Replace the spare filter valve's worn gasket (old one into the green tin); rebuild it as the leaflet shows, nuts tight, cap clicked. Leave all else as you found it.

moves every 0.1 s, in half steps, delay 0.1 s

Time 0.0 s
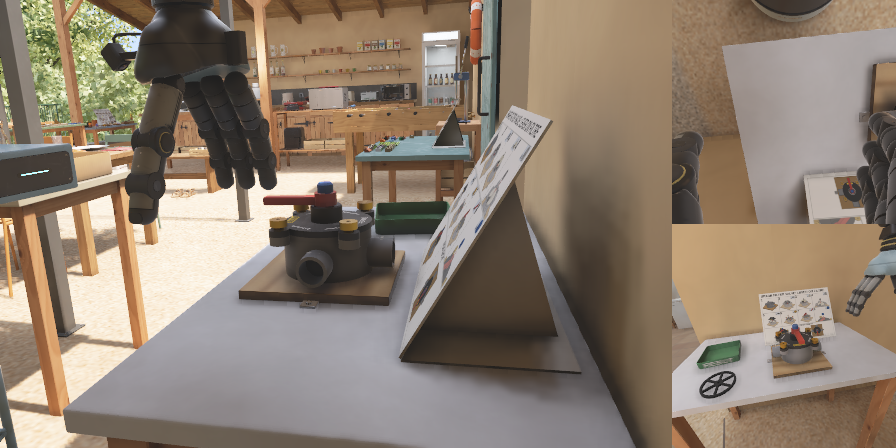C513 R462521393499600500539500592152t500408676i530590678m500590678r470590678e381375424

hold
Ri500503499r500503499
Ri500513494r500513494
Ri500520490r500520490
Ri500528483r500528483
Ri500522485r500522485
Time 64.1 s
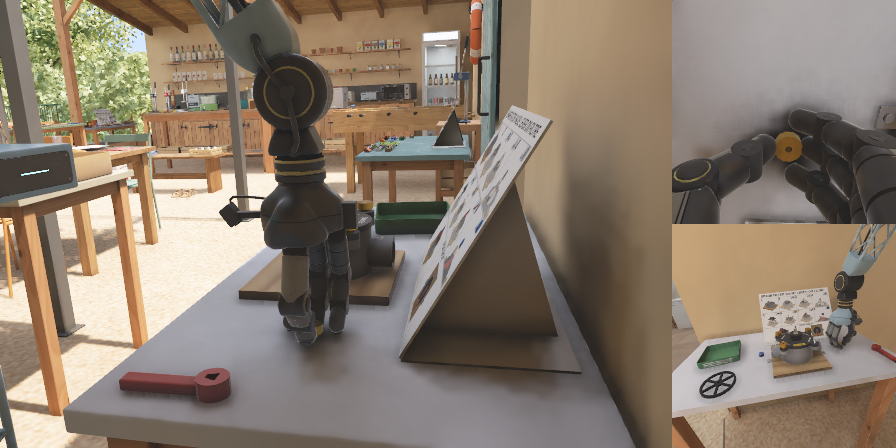C513 R488567406500600501525500597022t500481675i530513676m500526680r470512676e421404415

R499504502498496499500t500500499m500501500
R499504502498498499500t500500499i500501500r500501500
R499504502500502500500t500500499i500502500m500501500r500502500
Rt500499500m500502501
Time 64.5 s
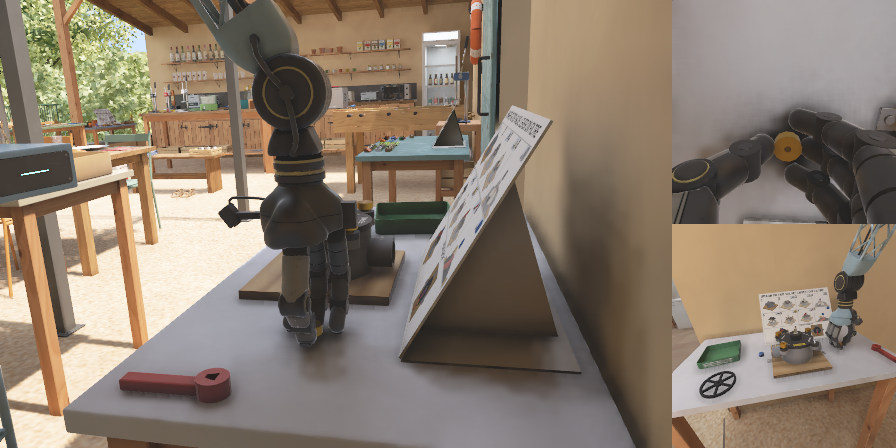C513 R488567406500600500524500597024t500479675i530513676m500526679r470512676e421404415

R500498500t500498500i500503500m500504501r500503500
R499478502500508500500t500494500i500509501m500508500r500509501
R501452503500518500500t500491500i500512501m500509499r500512501
R500434504500542500500i500510502m500503499r500511502
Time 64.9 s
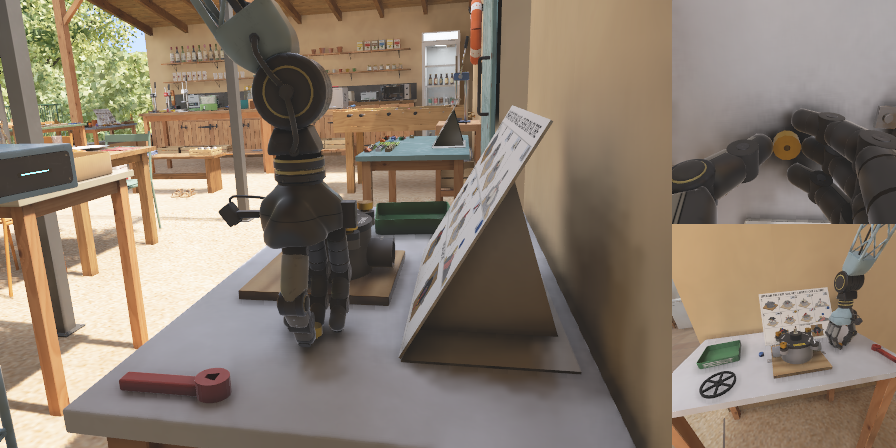C513 R488566406500600501526499596030t500476675i530517676m500529680r470516676e420403415

R502432508500564500500t500496500i500507501m500498499r500507501
R505438515499576502500m500495499r500504501
R508438521499578502500
R509442531500578500500
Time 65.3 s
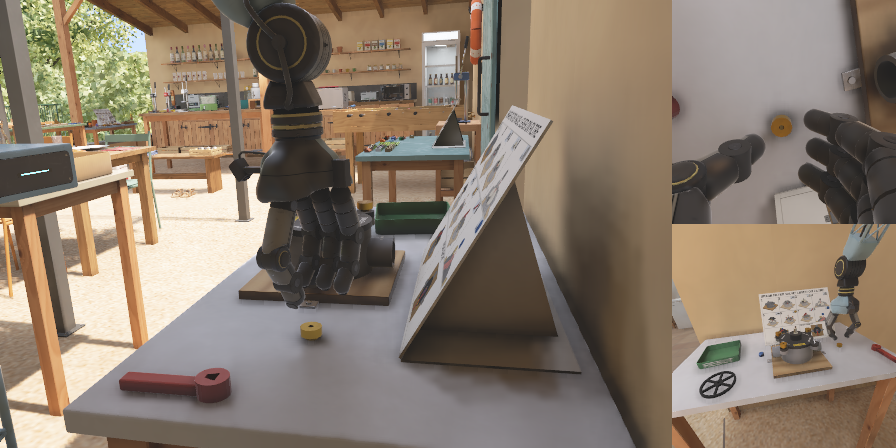C513 R488553407500600500561500579038t500469675i530528678m500531678r470527678e415395423

R510448538502578501500m500499500
R513456545502578501500
R517462550502578501500
R517470557500578500500
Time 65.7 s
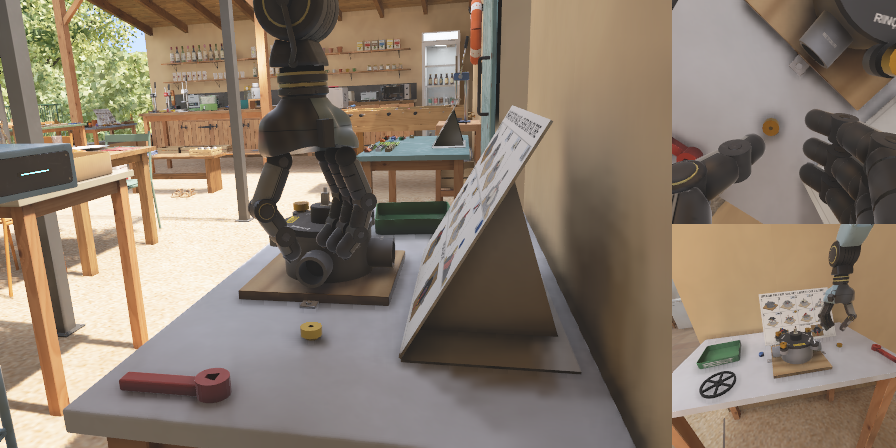C513 R491542415500600500594500535036t500469675i530528678m500529678r470528678e412390435

R516476559500578500500
R518480560500578500500
R520482561502578501500e503502569
R519482562502578501500
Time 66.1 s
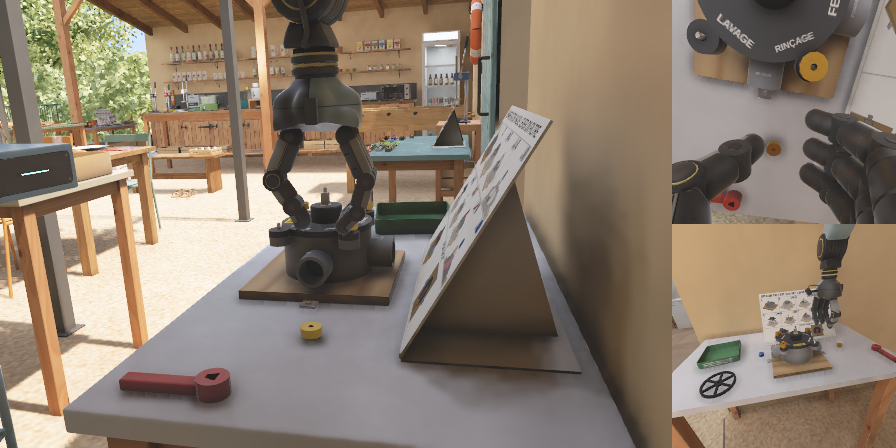C513 R494537426500600500598500481036t500469675i530528678m500529678r470528678e411389448

R519484562500578500500
R520482561500578500500
R519482562500578500500
R519482562500578500500
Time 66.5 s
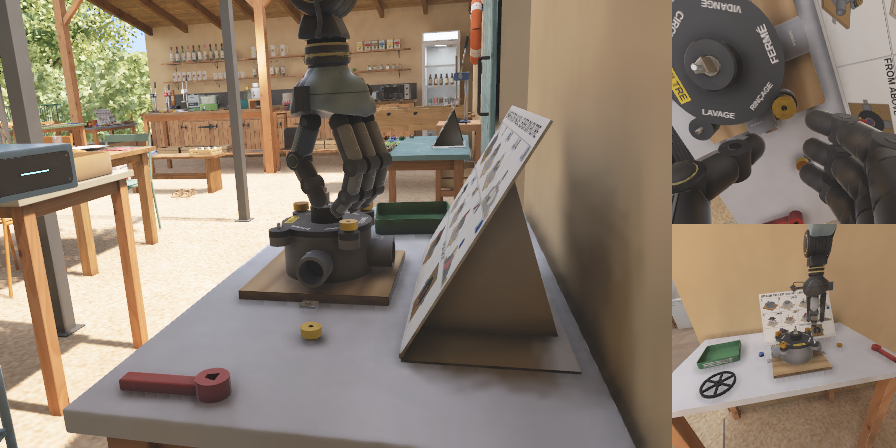C513 R498533438500600500573500432036t500469675i530528678m500529678r470528678e412390461

R517484561500578500500
R520482561500578500500
R520484561500578500500
R519484562502578501500
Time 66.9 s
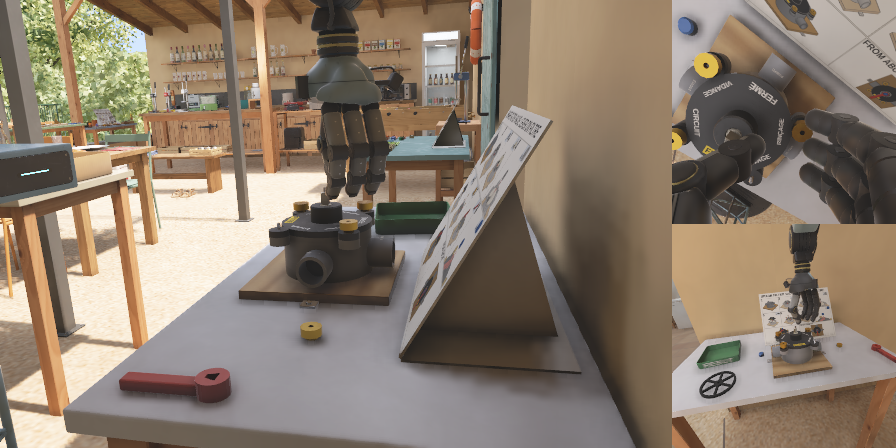C513 R502530451500600500527500404036t500469675i530528678m500529678r470528678e412392474

R517484561503578499500
R517486561501578498500
R519490562500578500500
R521500563500578500500e501532568
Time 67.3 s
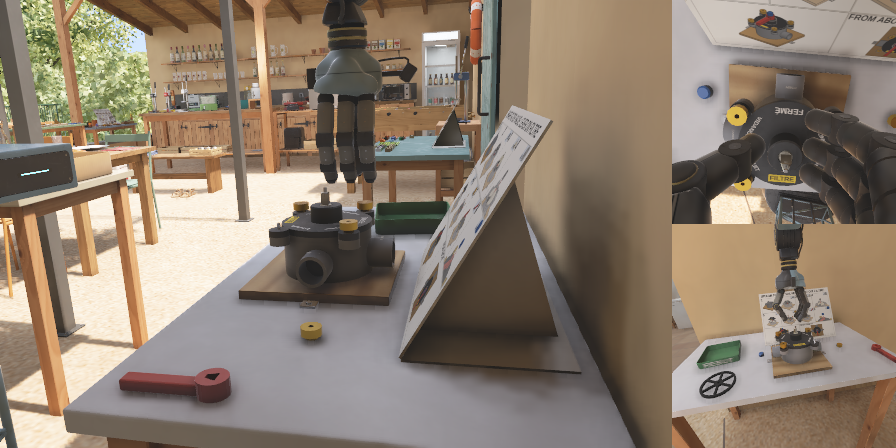C513 R506526463500600500472500404036t500469675i530528678m500529678r470528678e411395485

R520512561500578500500
R515528549500576500500
R508540533500572500500
R504536514500548500500
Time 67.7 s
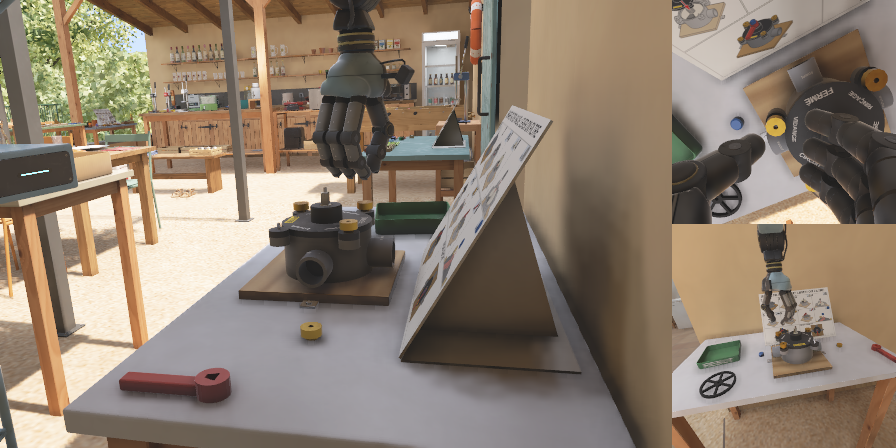C513 R510528475500600500426500433036t500469675i530528678m500529678r470528678e412402498

R501516505501520498500
hold
hold
hold
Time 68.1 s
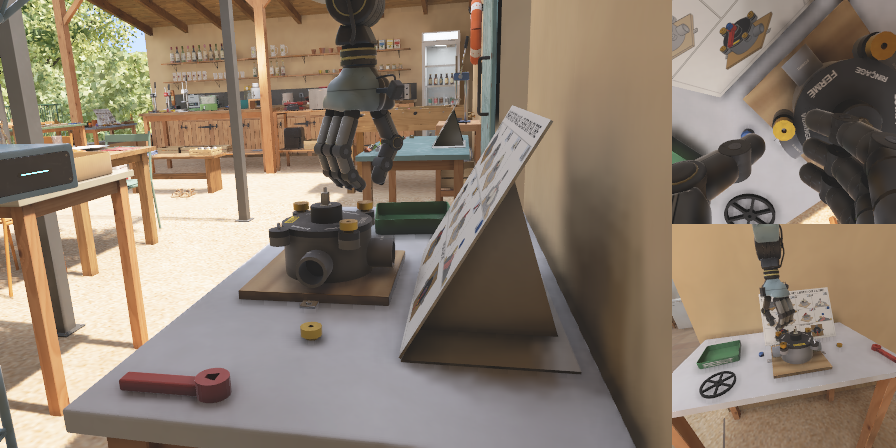C513 R511533477500600500413500450036t500469675i530528678m500529678r470528678e413406502

R502518501
R504534500
R504542500
R503536499
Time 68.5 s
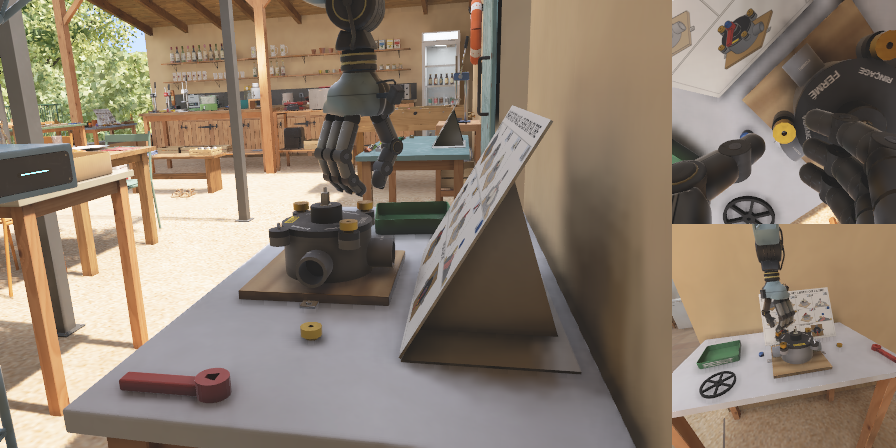C513 R511536477500600500413500450036t500469675i530528678m500529678r470528678e415407502

R498528499
R500520500
R500512500
hold
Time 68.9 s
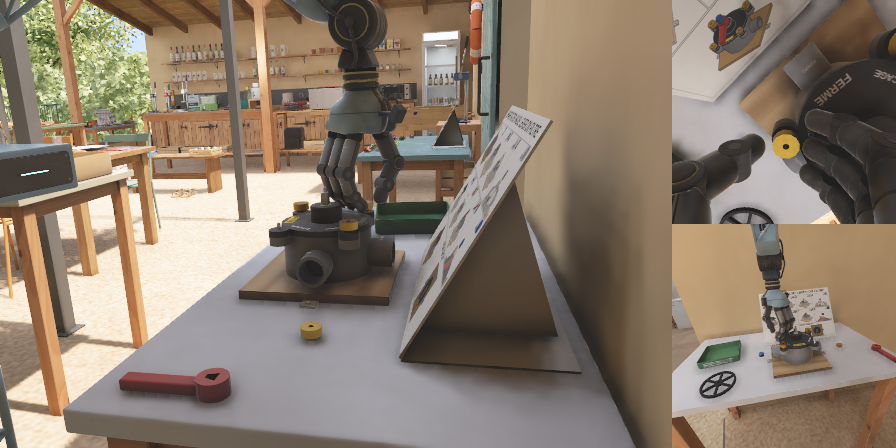C513 R512542477500600500414500450036t500469675i530528678m500529678r470528678e417410503

hold
hold
R502500501500498500500t500501500i500499500m500499500r500499500
Rt500504500i500495500m500495500r500495500
R502500501500496500500t500508500i500492500m500492500r500492500
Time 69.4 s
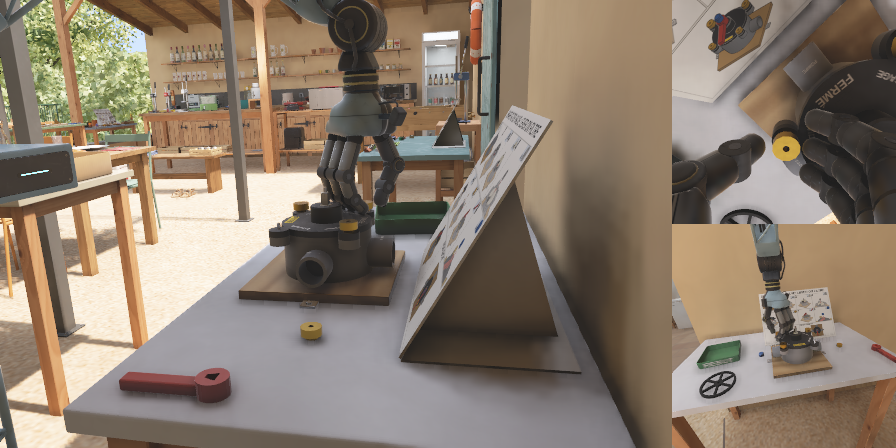C513 R512543477500600500414500449036t500469675i530528678m500529678r470528678e417410503

R502500501500496500500t500510500i500490500m500489500r500489500
R502500501500496500500t500511500i500490500m500501500r500494500
R502500501500496500500t500502499i500500499m500497499r500500499
R502502501500496500500t500507496i500499498m500493497r500499498
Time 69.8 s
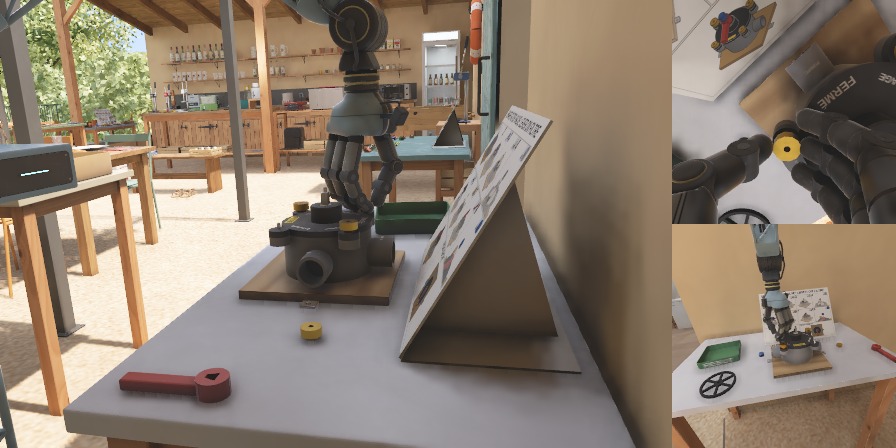C513 R512543477500600500415500447024t500478676i530518678m500526679r470518678e418410502

R498500499500490500500t500513493i500496497m500486496r500494497
R497500501500458500500t500515492i500494497m500486495r500493497
R497500501500424500500t500517493i500492498m500483495r500492498
R497498501500404500500t500516494e505480461
